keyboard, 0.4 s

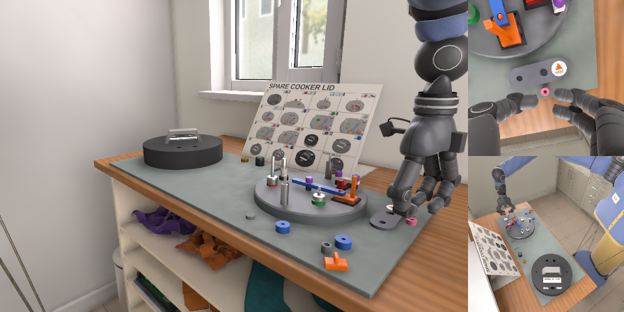R 332 242 478, 2 100 1, 86 -2 50, 24, tips 0 -24 159, 15 22 160, -15 22 160. Base. Camera 278, 0 27 96, 100 1 0

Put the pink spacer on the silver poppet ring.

> f14
